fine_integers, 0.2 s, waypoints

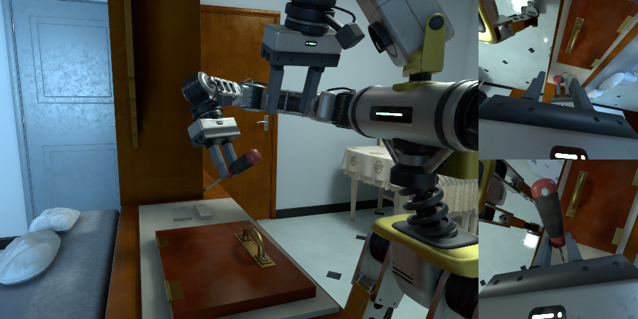R 423 -124 145, -24 43 -87, 87 50 0, 26. L 374 63 291, 0 -40 -92, 100 2 -1, 50. Base. Camera 619 563 298, -30 -94 -17, -95 30 0
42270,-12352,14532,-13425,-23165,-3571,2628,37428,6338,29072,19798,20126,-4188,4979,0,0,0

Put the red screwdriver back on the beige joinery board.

43457,-13279,12905,-10507,-25862,-1954,33,37151,7108,29188,20060,20251,-3827,4979,-12,3,0
